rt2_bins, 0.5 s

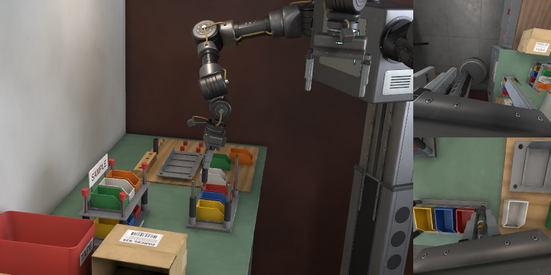R 452 -256 122, 18 -5 -98, -26 -97 1, 19. L 401 369 546, 0 0 -100, 76 -65 0, 110. Base. Camera 1140 1409 840, -36 -87 -33, -93 37 4

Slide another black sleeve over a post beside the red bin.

0 128 128 117 128 128 128 254 128 128 128 128 128 128 0 128 128 128
